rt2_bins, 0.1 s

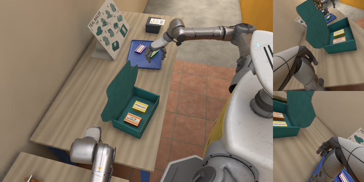R 560 -417 135, 0 1 -100, 81 59 0, 67, tips 12 9 134, 25 93 135, 6 93 135, -12 93 131. L 533 205 139, 0 0 -100, -59 81 0, 28, tips 15 -20 122, 16 -82 124, 7 -47 80, -11 -44 71. Base. Camera 194 414 957, 33 -53 -78, -87 -50 -3

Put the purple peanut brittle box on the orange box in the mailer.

0 142 117 127 128 128 117 89 128 128 128 128 128 128 128 128 128 128 128 128 128 128 128 128 128 128 184 128 128 128 128 128 128 128 128 128 128 128 128 128 128 128
